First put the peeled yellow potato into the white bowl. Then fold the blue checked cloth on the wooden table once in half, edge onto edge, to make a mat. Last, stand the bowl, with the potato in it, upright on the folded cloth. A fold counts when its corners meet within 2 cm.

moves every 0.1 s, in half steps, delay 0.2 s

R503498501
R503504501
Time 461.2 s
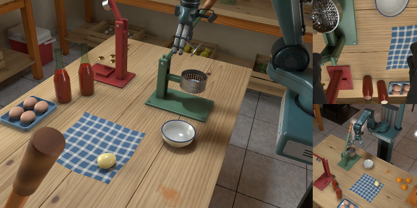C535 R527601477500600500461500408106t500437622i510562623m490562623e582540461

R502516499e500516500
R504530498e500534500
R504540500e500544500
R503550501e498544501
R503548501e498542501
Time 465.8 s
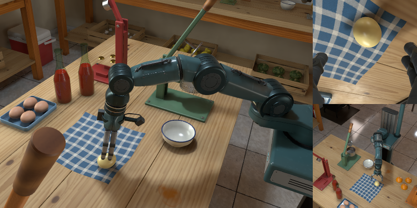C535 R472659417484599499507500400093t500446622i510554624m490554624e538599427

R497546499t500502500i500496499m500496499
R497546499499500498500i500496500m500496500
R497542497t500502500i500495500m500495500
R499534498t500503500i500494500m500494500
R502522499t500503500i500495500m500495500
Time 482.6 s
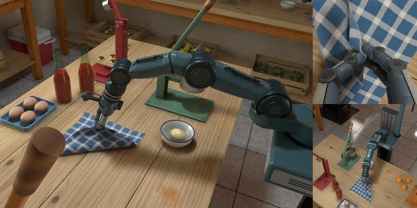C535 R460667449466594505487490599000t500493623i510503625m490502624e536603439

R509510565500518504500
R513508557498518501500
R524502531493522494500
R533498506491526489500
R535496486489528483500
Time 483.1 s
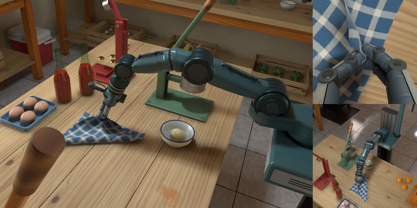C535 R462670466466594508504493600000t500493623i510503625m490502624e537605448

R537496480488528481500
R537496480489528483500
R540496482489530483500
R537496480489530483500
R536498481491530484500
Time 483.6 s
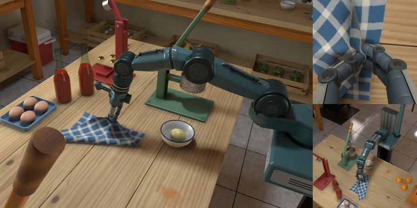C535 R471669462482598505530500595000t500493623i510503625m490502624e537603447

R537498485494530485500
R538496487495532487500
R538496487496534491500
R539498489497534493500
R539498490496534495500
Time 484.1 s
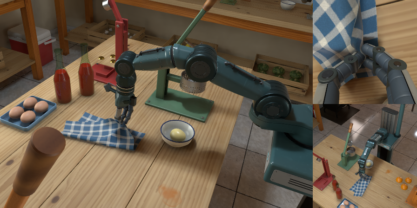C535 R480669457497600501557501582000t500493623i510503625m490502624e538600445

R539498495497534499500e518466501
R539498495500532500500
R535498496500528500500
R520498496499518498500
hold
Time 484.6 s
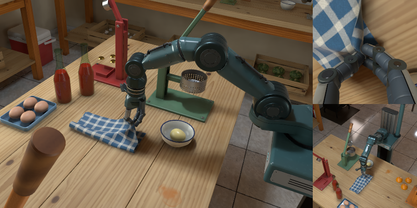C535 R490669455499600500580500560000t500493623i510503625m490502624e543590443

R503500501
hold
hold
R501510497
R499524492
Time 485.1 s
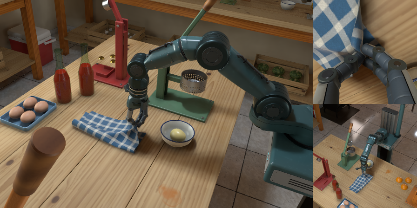C535 R492669455500600500583500555000t500493623i510503625m490502624e544589443

R497526488500498500500
R498522490
R500512496
hold
hold
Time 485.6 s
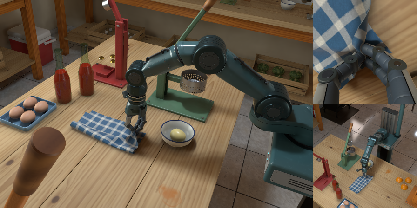C535 R491674453500600500583500556000t500493623i510503625m490502624e542592442

hold
Rt500508496i500493496m500496497
Rt500501498i500501498m500503499
Rt500493499i500510499m500511500
Rt500490499i500512499m500513500
Rt500490500i500512500m500512500
Rt500495500i500507500m500506500
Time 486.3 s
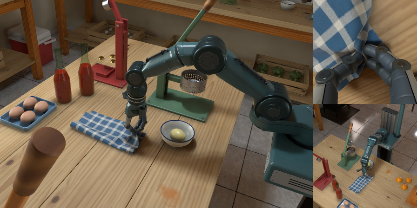C535 R491675452500600500583500556003t500490622i510507623m490508623e542592442

Ri500503500
hold
R503488501
R503470501
R490468497500510500500
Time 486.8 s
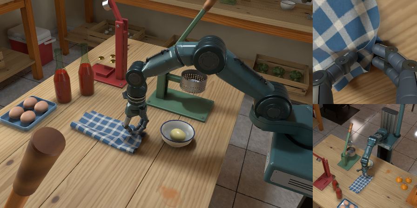C535 R491674452500600500583500556018t500483622i510516623m490516623e542592442

R469482489501522497500
R456500483502530495500
R456516483504530494500
R477522490503522497500
R505522502
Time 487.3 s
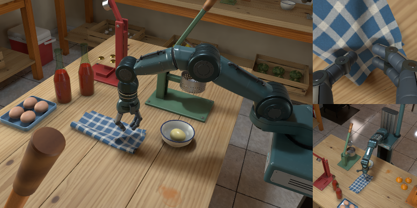C535 R483671450503600501591496541018t500483622i510516623m490516623e538598440

R523518510
R528512510
R523512508
R512514504500500500500
R504512500
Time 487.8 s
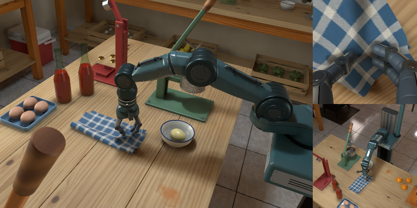C535 R485676451504600502594495535018t500483622i510516623m490516623e537601440

hold
R503500501
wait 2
Ri500515500m500516500
Ri500523503m500523503
Ri500523502m500523502
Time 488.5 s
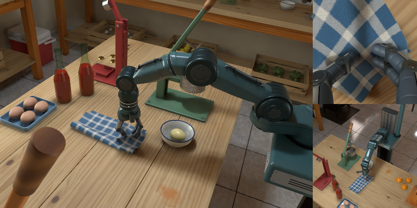C535 R486678451504600502594495535017t500484622i510516623m490516623e537601440

Ri500523499m500523499
Ri500520498m500520498
Ri500516498m500516498
Ri500511499m500511499
Ri500509499m500509499
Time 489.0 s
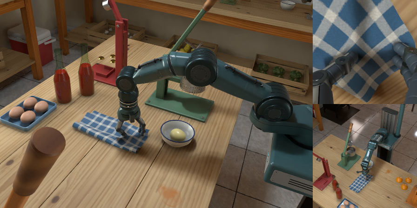C535 R486678451505600502594495535048t500484622i510546625m490546625e537601440

Ri500508499m500508499
Ri500508498m500508498
Ri500508498m500508498
Ri500507498
R503496501t500493500i500493501m500492501
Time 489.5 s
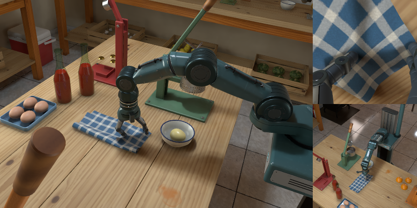C535 R486678451504600502594495535063t500484622i510561623m490562623e537601440

R501478502i500484502m500483502
R496458506501498502500
R489448511506492509500i500488500m500488500
R483450518510486515500i500489500m500489500
R480464521515482520500i500489500m500489500
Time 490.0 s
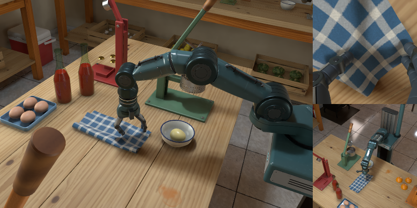C535 R485674451504600502593496535060t500478622i510553624m490553623e537600440

R480480521518478523500i500489500m500489500
R482490520519478525500i500489500m500489500
R482494520517478526500i500489500m500488500
R483496522517478526500i500488500m500488500
R483498522518478523500i500488500m500488500
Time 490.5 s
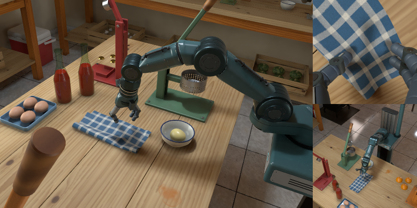C535 R479666457484598515586506551046t500477622i510537623m490537623e542591438

R483498522518478523500t500512497i500492498m500492498
R481496523519478525500t500500501i500497500m500497500
R481496523517478526500t500505499i500494499m500495499
R482496520517478526500t500495502i500499501m500499501
R483498522517478526500
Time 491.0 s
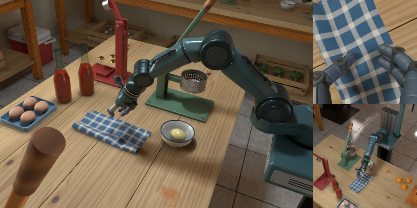C535 R473665463459588525570514570026t500483621i510523623m490523622e545586438

R480498521516478524500t500496501
R479498522518478523500
R476500525519478525500
R467506531517480526500
R459512536515482522500
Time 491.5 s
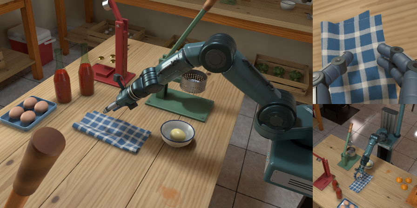C535 R466665469435571526550515585030t500478623i510522623m490522623e546589437

R453516534510488513500
R457516526
R476510516502500504500
hold
hold
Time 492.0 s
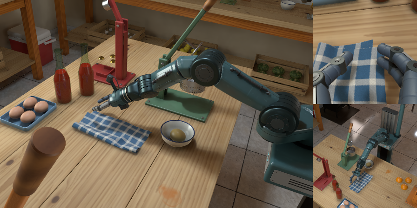C535 R454668476422558523536512593030t500477622i510522623m490522623e542603443

R504496500500500500500
hold
hold
R489510509
R476520516
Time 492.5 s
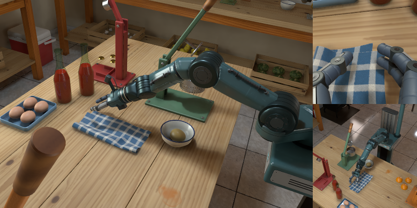C535 R453669477421557523536511593030t500477622i510522623m490522623e542604443

R478524515
R489522511
R497520503
R500516500
R502508499
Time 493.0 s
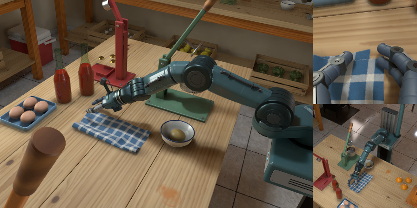C535 R449674480421557523536511593030t500477622i510522623m490522623e538610447

hold
hold
hold
R503500501
R503502501
hold
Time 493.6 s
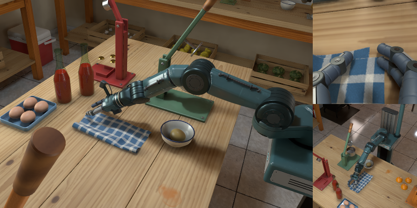C535 R448676480421557523536511593030t500477622i510522623m490522623e538613447

hold
R497500499
R490500497
R488502496
R488500496
R487500495m500501500
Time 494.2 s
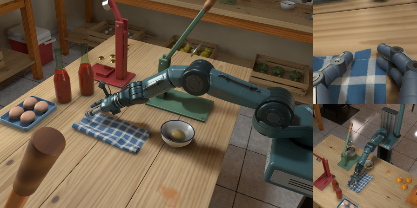C535 R447677479421557523536511593030t500477622i510522623m490521623e537614447

R487500495
R488500496
R488500496
hold
R500500500
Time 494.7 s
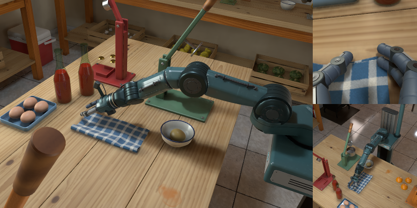C535 R443677478421557524536511593030t500477622i510522623m490522623e536617448

hold
hold
R506480500t500496500i500504500m500505501
R510462498499498498500t500488500i500512500m500515501
R519462494498496494500t500488500i500512500m500513500
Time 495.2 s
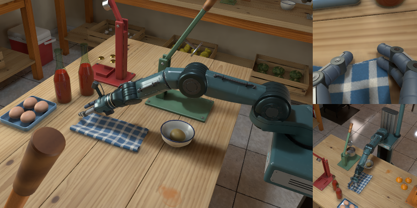C535 R442677478421557524536511593030t500477622i510522623m490522623e535617449

R529474492497496493500
R532478489496496491500m500503499
R533480486496494491500
R539484490495494489500e532474537
R548490485496492484500e538482536
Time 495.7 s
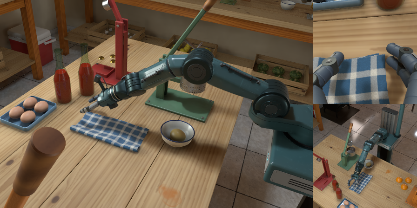C535 R446669476424562520534511593055t500465623i510534624m490535623e538605451

R554494480495490483500e538482524
R554494474495490483500
R564494467493488477500
R577492466491486471500
R586490467490484470500
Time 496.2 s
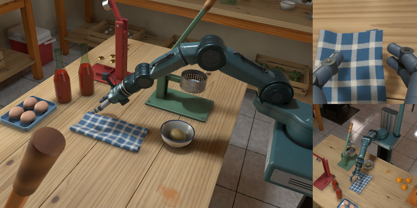C535 R458667472432572513529510595055t500465622i510534623m490535623e547597458

R586490467490484470500
R586490467490484470500
R586492467492484469500
R583500466493488473500
R582510467494492479500
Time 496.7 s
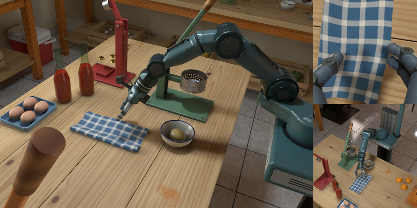C535 R481665462453588498518512598055t500465622i510534623m490535623e558587459

R569516472495494489500
R552516479
R530512488499500498500
hold
R503500501
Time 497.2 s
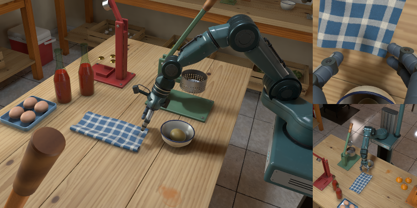C535 R500667454467594491513514598055t500465622i510534623m490535623e566581458

hold
R503496501
R503482501
R504466500
R521452498502500499500
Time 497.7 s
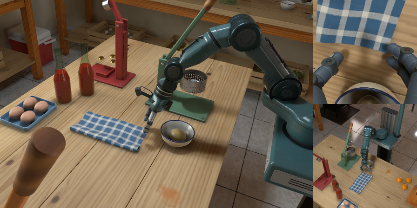C535 R501668453468594491513514598055t500465622i510534623m490535623e566580458

R539446495506502498500
R563460491509504494500
R582482488510504492500
R588496488510504492500
R586500489510504494500
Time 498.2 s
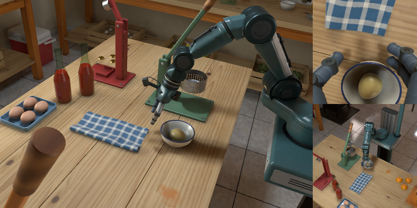C535 R509657452470595495515510598055t500465622i510534623m490535623e576572456

R574500491510504494500
R557500492506504493500
R533502495503502497500
hold
hold
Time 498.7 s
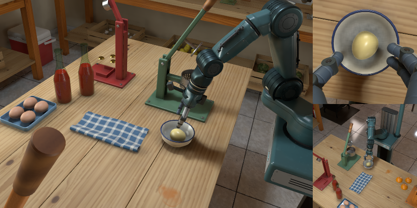C535 R530657449475597504519501598055t500465622i510534623m490535623e589566454

hold
Rt500499500
Rt500491500i500509500m500508501
Rt500472498i500528498m500528499
Rt500457489i500547487m500547488
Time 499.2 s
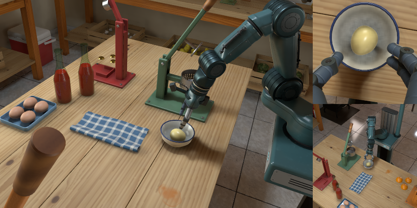C535 R531657449476597505519500598056t500464623i510534624m490535623e590566454

Rt500453477i500546480m500546480
Rt500467479i500531482
Rt500483485i500517486m500516486
Ri500508492m500508492
hold
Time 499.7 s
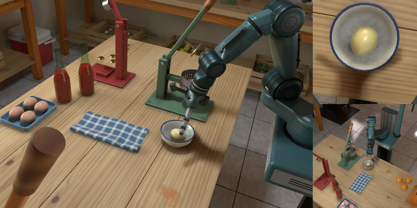C535 R531657449476597505519500598106t500411604i510588607m490588607e589566454

R502500499t500501502i500497503m500497503
R498514501t500511510i500489509m500487510
R494532502i500490508e474516500
R492544501t500509508i500494504m500488509e464520497
R490548502500500500500t500506504i500499499m500495503e462522496
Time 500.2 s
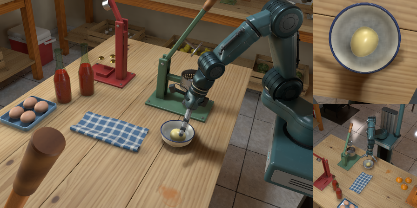C535 R531659449476597505519500598106t500413606i510584610m490585609e588566454

R490546502t500504503i500501497m500496503
R493536503t500504502i500515486m500496502
R498520501t500504503
R502506499t500506504i500505496m500494504
Rt500501501i500499501m500500501
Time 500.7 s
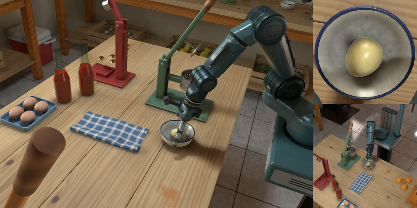C535 R528671450476597505519500598106t500422613i510586609m490576615e579572453

Rt500500501i500489508
Rt500499500
Ri500490506
Rt500508505i500499500m500494504
Rt500509505i500495503m500492504
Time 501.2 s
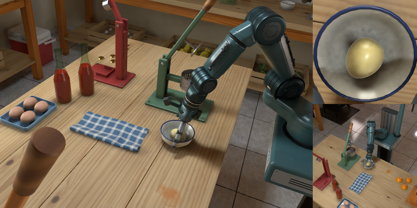C535 R528672450476597505519500598106t500424615i510581612m490575616e578572453

Rt500508505i500495504m500492505
Rt500506503m500494503
Ri500496503m500495503
Rt500503502i500495504m500495503
Rt500497498i500494503m500499500
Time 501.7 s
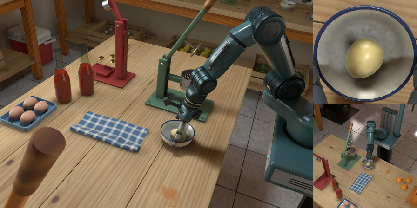C535 R528671450476597505519500598106t500434621i510574616m490567621e578572453

Ri500494504
Ri500494504
Ri500495503m500501500
Ri500493502m500502499
hold
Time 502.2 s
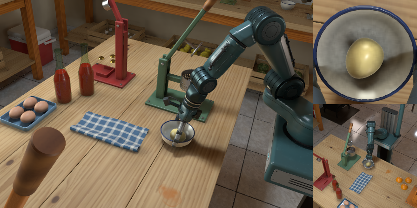C535 R528672450476597505519500598106t500431619i510567621m490566621e578572453

Rt500508504i500492503m500494502
Rt500518507i500486505m500486505
Rt500526508i500479506m500480506
Ri500478506m500484505
Rt500527507i500475504m500482505
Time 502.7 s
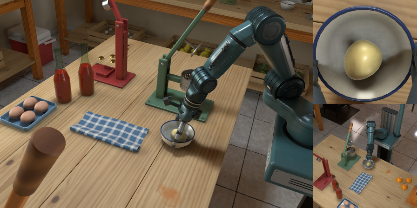C535 R528671449476597505519500598106t500434621i510562623m490562623e578572453

hold
Rm500482505
hold
hold
hold
